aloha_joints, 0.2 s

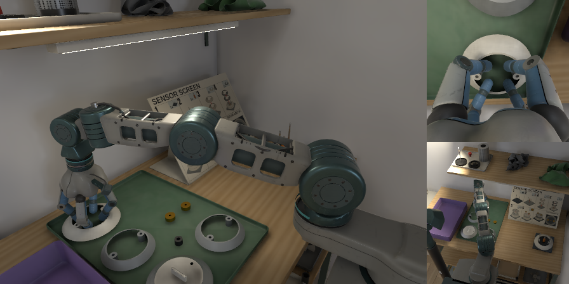R joints -1 -23 68 30 2 77 -23, 745 234 27, 9 3 -100, 69 72 8, 38, tips 0 -28 157, 28 0 157, 0 29 157, -29 0 157. Torso joints 593. Base. Camera 119 498 532, 55 -71 -45, -80 -60 -3
[-0.017, -0.409, 1.179, 0.527, 0.029, 1.344, -0.404, 0.24, 0.000, -0.028, 0.157, 0.028, 0.000, 0.157, 0.000, 0.029, 0.157, -0.029, 0.000, 0.157, 0.593, 0.000, 0.000, 0.000]

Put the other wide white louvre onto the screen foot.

[-0.018, -0.408, 1.179, 0.526, 0.026, 1.345, -0.402, 0.26, 0.000, -0.031, 0.157, 0.031, 0.000, 0.157, 0.000, 0.032, 0.157, -0.032, 0.000, 0.157, 0.593, 0.000, 0.000, 0.000]
